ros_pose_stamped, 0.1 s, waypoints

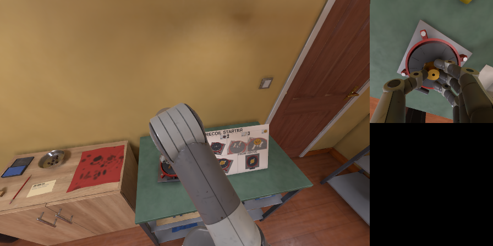R 514 317 94, 0 -1 -100, 63 -77 0, 24, tips 0 -20 174, 30 14 175, 0 27 178, -30 15 175. Base. Camera 23 169 851, 74 10 -66, 14 -99 0
pose: {position: {x: 0.5145, y: 0.3168, z: 0.0943}, orientation: {x: 0.942, y: 0.337, z: -0.002, w: 0.003}}
gripper: {position: 0.0236}
thumb: {thumb_x: 0.0000, thumb_y: -0.0197, thumb_z: 0.1739}
index: {index_x: 0.0303, index_y: 0.0144, index_z: 0.1753}
middle: {middle_x: 0.0000, middle_y: 0.0272, middle_z: 0.1784}
ring: {ring_x: -0.0303, ring_y: 0.0151, ring_z: 0.1751}
base: {forward: 0.0000, left: 0.0000, turn_left: 0.000}

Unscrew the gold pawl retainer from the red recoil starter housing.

pose: {position: {x: 0.5147, y: 0.3141, z: 0.0954}, orientation: {x: 0.712, y: 0.702, z: 0.001, w: -0.002}}
gripper: {position: 0.0087}
thumb: {thumb_x: 0.0000, thumb_y: -0.0077, thumb_z: 0.1699}
index: {index_x: 0.0303, index_y: 0.0128, index_z: 0.1754}
middle: {middle_x: 0.0000, middle_y: 0.0122, middle_z: 0.1742}
ring: {ring_x: -0.0303, ring_y: 0.0139, ring_z: 0.1750}
base: {forward: 0.0001, left: 0.0000, turn_left: 0.000}
